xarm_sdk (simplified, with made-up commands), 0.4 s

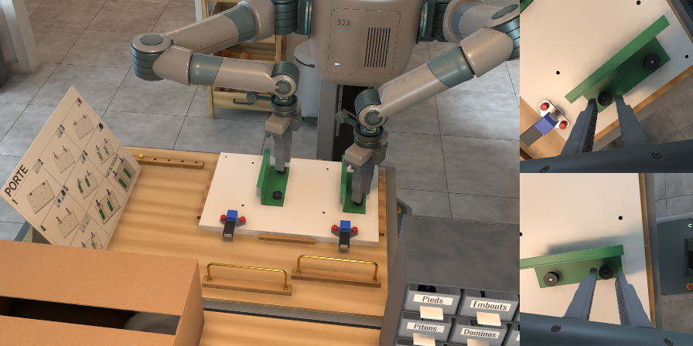R 426 -191 874, 0 0 -100, -95 30 0, 30. L 527 19 875, 0 0 -100, -86 51 0, 30. Base. Camera 1725 -68 1935, -76 -11 -65, -13 99 -1
right.set_servo_cartesian([425.9, -191.4, 874.0, -179.8, 0.1, -107.5])
right.set_gripper_position(201)
left.set_servo_cartesian([527.0, 19.4, 874.5, 179.9, 0.1, -120.8])
left.set_gripper_position(199)
base.move(0.0, 0.0, 0.0)

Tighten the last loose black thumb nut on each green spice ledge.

right.set_servo_cartesian([426.6, -193.3, 855.6, -179.8, 0.1, -107.5])
left.set_servo_cartesian([527.2, 16.4, 855.6, 179.9, 0.1, -120.8])
base.move(0.0, -0.2, 0.0)
